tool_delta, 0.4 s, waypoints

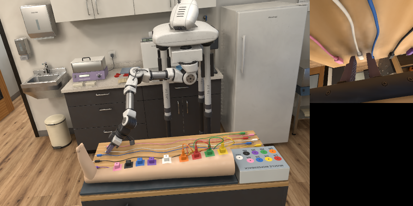R -349 831 1218, -66 76 0, 0 0 -100, 25. Base. Camera 1712, -4 42 91, 100 9 0

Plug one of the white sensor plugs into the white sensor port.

R503500502500500500475
